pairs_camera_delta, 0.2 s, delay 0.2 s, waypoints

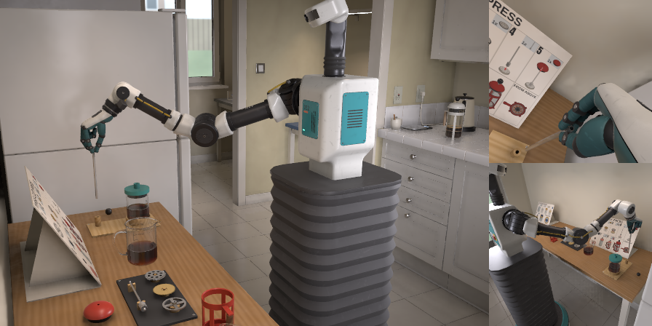R -526 -50 1700, -7 97 25, -93 3 -36, 0, tips 16 38 125, 23 52 126, 6 53 126, -10 41 62, -21 40 56. Base. Camera 686, 1 -97 -26

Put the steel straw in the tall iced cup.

position x=+40 y=-62 z=-3 rotation rx=+0.2 ry=+0.1 rz=-0.2 thumb thumb_x=+0 thumb_y=+5 thumb_z=-1 index index_x=-1 index_y=-2 index_z=-1 middle middle_x=+0 middle_y=-3 middle_z=-1 ring ring_x=+1 ring_y=-1 ring_z=+0 little little_x=+1 little_y=-1 little_z=+1 | base forward=+0 left=+0 turn_left=+0.0
